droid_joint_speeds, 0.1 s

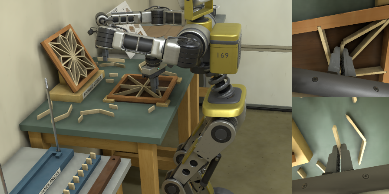R joints 83 33 -79 61 -99 94 32, 573 -255 64, 0 0 -100, -8 -100 0, 5. L joints 102 7 -111 125 -91 67 93, 244 -7 23, 0 0 -100, 38 92 0, 5. Torso joints 372. Base. Camera -248 1648 815, 28 -86 -43, -96 -28 -6

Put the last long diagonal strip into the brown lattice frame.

[0.00, 0.00, 0.00, 0.00, 0.00, 0.00, 0.00, 1.00, -0.01, -0.01, 0.01, -0.04, 0.05, 0.02, -0.04, 0.82, 0.000, 0.000, 0.000, 0.00]
